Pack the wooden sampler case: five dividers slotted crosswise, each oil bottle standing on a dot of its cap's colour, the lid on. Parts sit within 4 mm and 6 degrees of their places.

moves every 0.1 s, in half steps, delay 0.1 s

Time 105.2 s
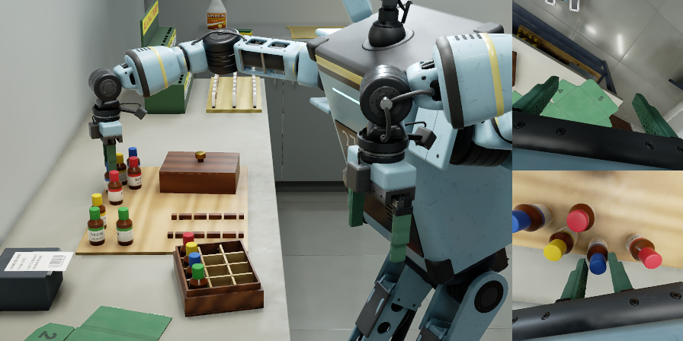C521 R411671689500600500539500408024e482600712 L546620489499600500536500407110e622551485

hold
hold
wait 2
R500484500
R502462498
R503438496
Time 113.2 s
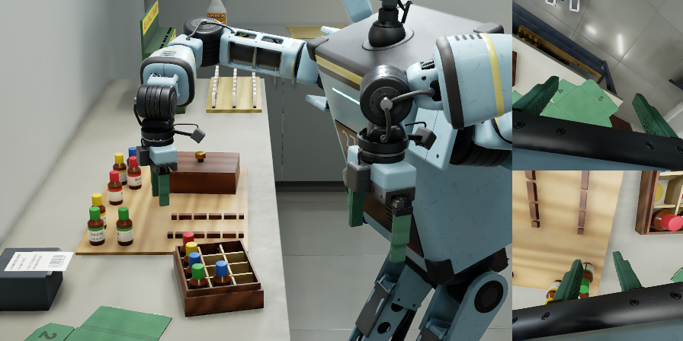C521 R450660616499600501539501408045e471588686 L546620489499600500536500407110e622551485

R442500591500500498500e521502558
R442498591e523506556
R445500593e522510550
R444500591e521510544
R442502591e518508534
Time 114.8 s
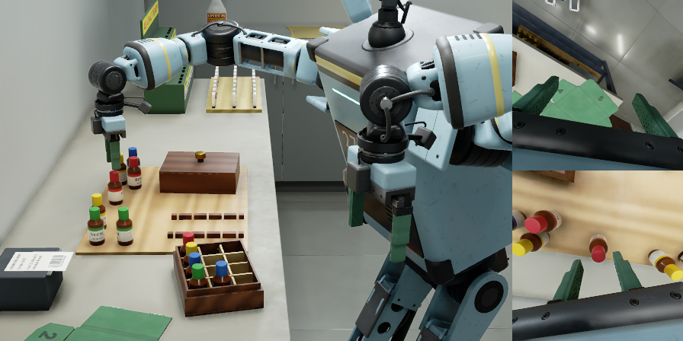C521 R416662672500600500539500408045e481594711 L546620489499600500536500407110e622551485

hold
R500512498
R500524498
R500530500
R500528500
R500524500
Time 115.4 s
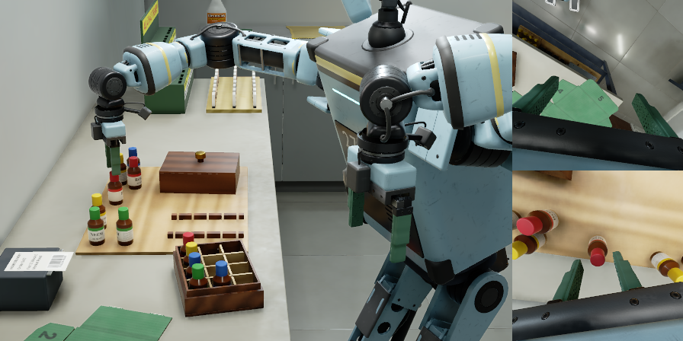C521 R416667672500600501539500408045e481596710 L546620489499600500536500407110e622551485

R500520500
R500512500
hold
hold
R500500500500500500460
R500500500500500500460
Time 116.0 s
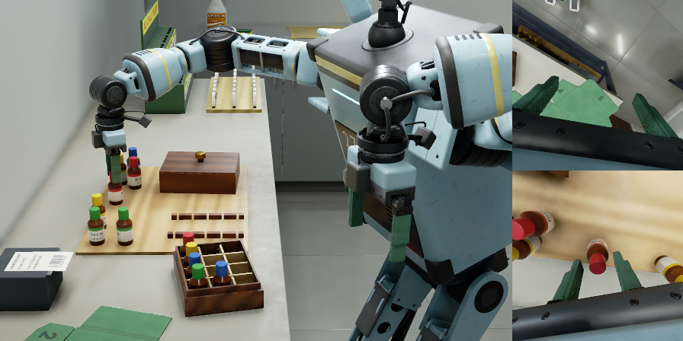C521 R416671672500600501539500408045e480598709 L546620489499600500536500407110e622551485

R500500500500500500460
R500500500500500500471
hold
hold
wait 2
R500484500
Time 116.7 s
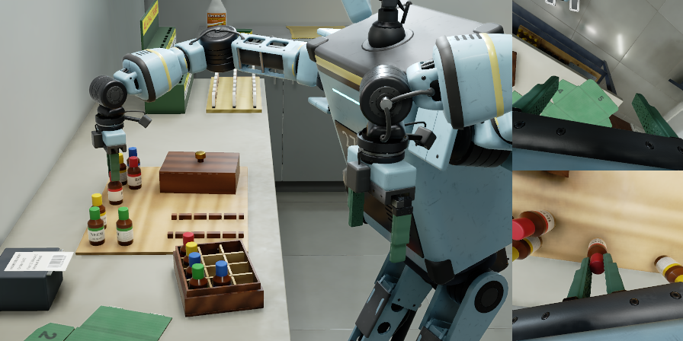C521 R416671672500600501539500408019e480598709 L546620489499600500536500407110e622551485

R502464500e502478502
R503440496
R510424487
R524422469
R536424449
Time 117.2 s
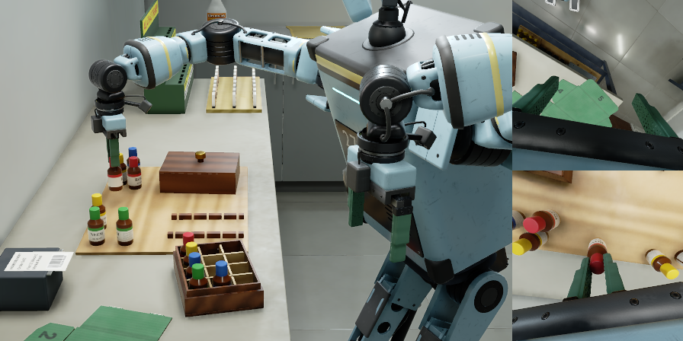C521 R417659670500600500539500408019e481592711 L546620489499600500536500407110e622551485

R546440432
R555458421e494478487
R559476416e492478481
R561486416e489482477
R560494414e484488470
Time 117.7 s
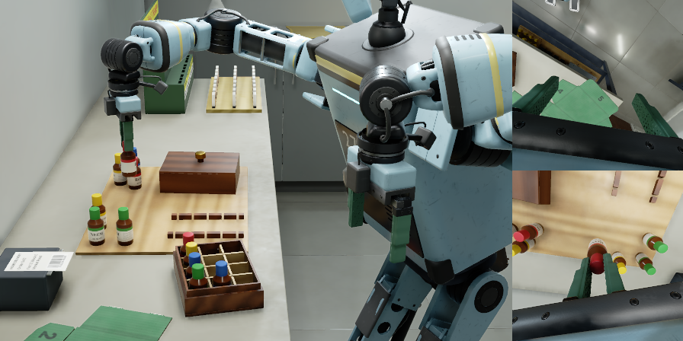C521 R430645652500600501539501408019e481586709 L546620489499600500536500407110e622551485

R562500414e482490464
R562500412e481486458
R562500414e480486452
R560500414e479486444
R560500414
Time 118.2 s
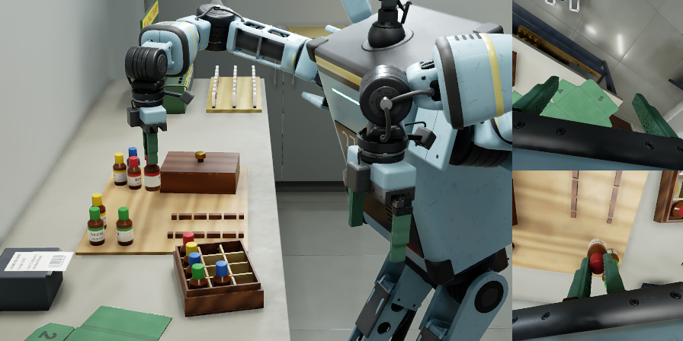C521 R447644628500600501539501408019e476582698 L546620489499600499536500407110e622551485

R562502414
R562500412500500500500
R562502412e485488423
R560502414e490484419
R560502414e494488416
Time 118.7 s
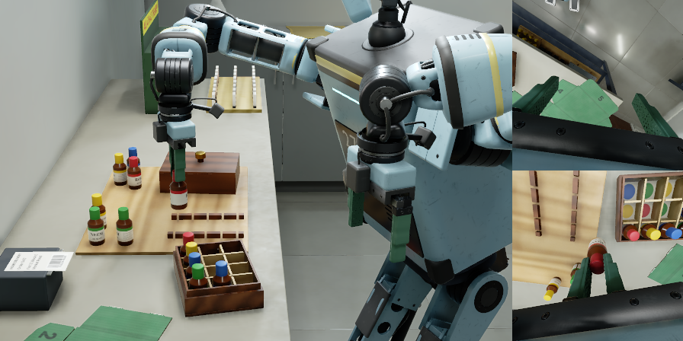C521 R464644604500600501539501408019e471579679 L546620489499600499536500407110e622551485

R560502414e498492414
R555506423e500498419
R547506434e504500429
R533510454e504502451
R519512474
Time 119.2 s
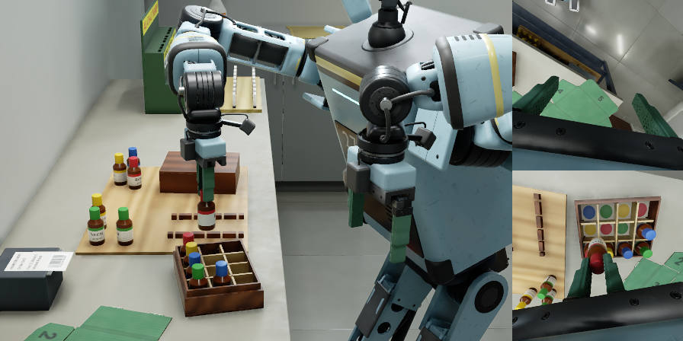C521 R479645582500600501539501408019e471577656 L546620489499600500536500407110e622551485

R509508489
hold
hold
R498498500
R500502500
R500516500
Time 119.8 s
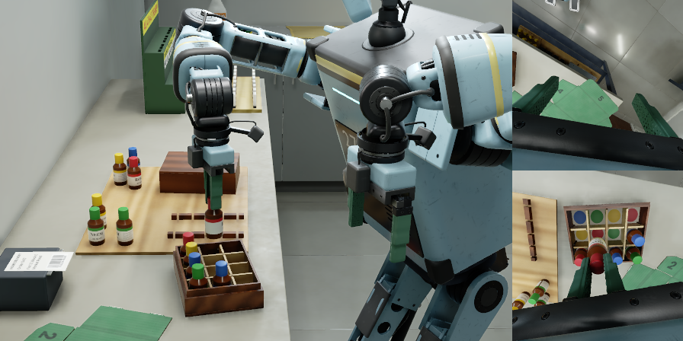C521 R482647578500600501539501408019e471578653 L546620489499600500536500407110e622551485

R500532500
R498544500
R498548500
R500544500
R500534500
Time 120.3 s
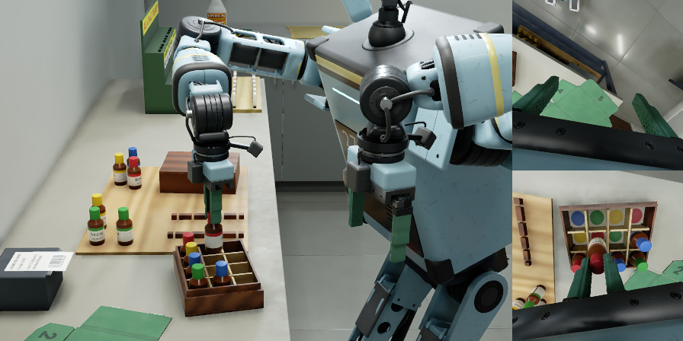C521 R482656578500600501539501408019e470583652 L546620489499600500536500407110e622551485

R500532500e498512496
R500534500e499512492
R500534500
R500530500
R500532500
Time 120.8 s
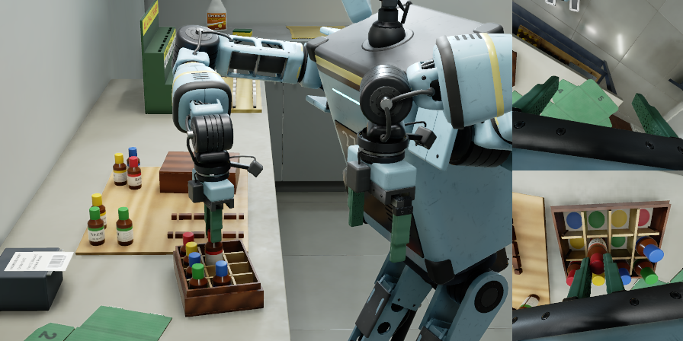C521 R482665578500600501539501408019e469587650 L546620489499600499536500407110e622551485

R500526500
R500516500
R500504500
hold
hold
R500500500500500500518
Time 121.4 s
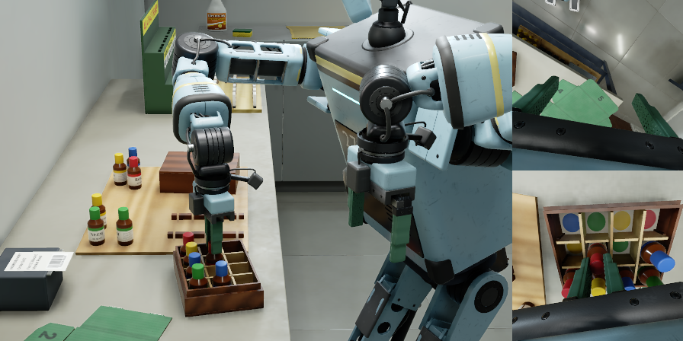C521 R482671578500600501539501408019e469591649 L546620489499600500536500407110e622551485

hold
hold
hold
hold
hold
R500484500
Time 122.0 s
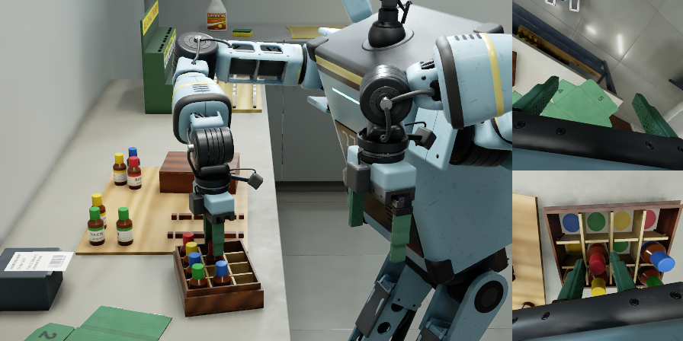C521 R482671578500600501539501408037e469591649 L546620489499600500536500407110e622551485

R500466500500500500508
R498446500
R495436505e504460516
R469448526
R439470546
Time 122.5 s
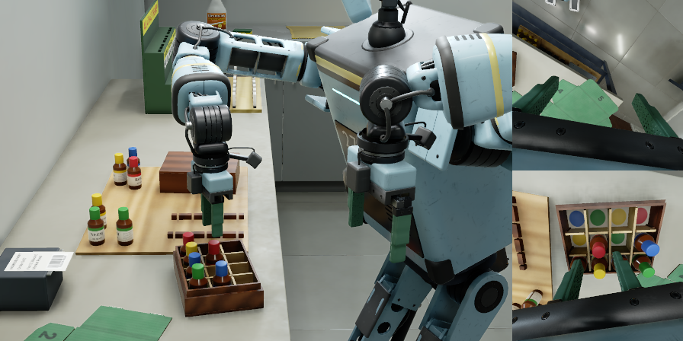C521 R480659579499600501539501408045e470585651 L546620489499600500536500407110e622551485

R422490558
R419498562
R419500562e499506561
R421500560e502502552
R421502560e504504548
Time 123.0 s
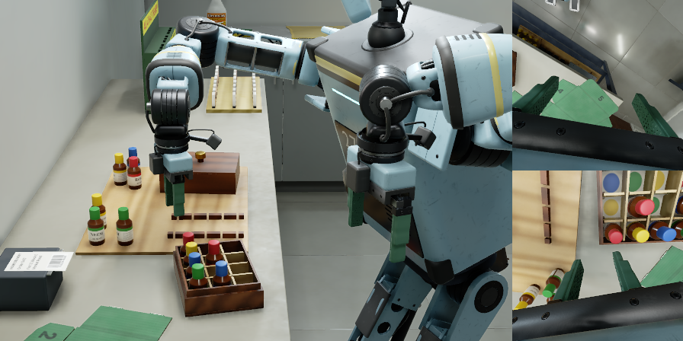C521 R459656595500600501539501408045e469585668 L546620489499600500536500407110e622551485

R421504560e503510542
R421508560e502514536
R423510560500500500500e502514530
R430512553e503510524
R443514543
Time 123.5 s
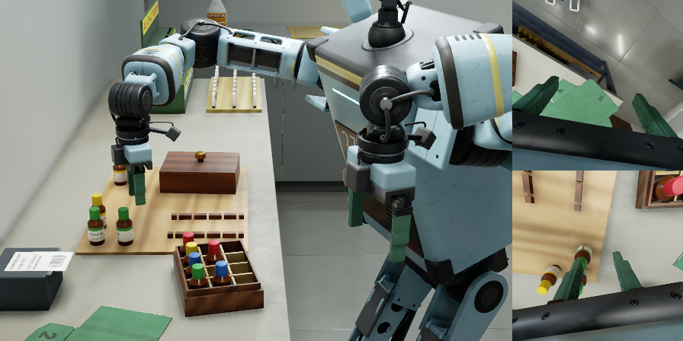C521 R438658612501600501539500408045e469587679 L546620489499600500536500407110e622551485

R463518527
R480522515
R491514507
hold
hold
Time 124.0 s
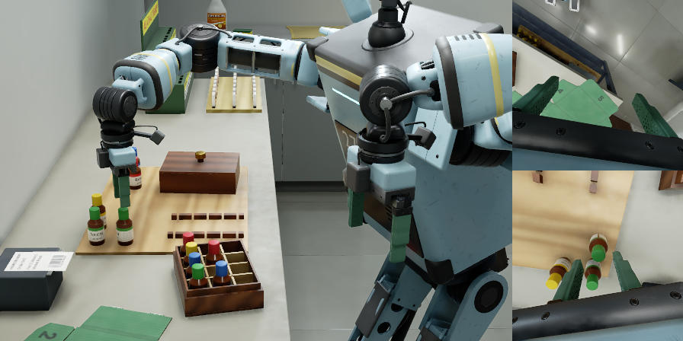C521 R430663618500600501539501408045e469591681 L546620489499600500536500407110e622551485

hold
R502512498
R502524496500500498500
R500530498
R500528498
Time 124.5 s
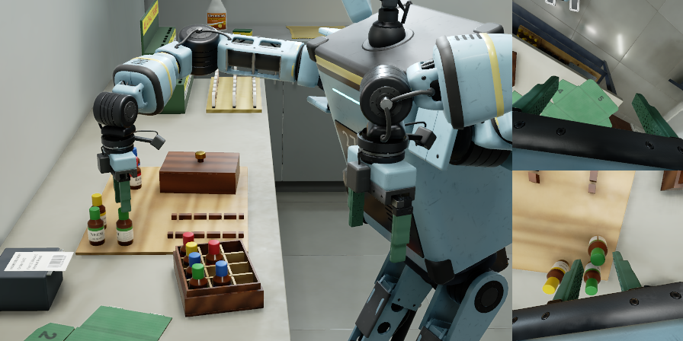C521 R431666617501600501539500408045e469592681 L546620489499600500536500407110e622551485

R500524500
R500520500
R500512500
hold
hold
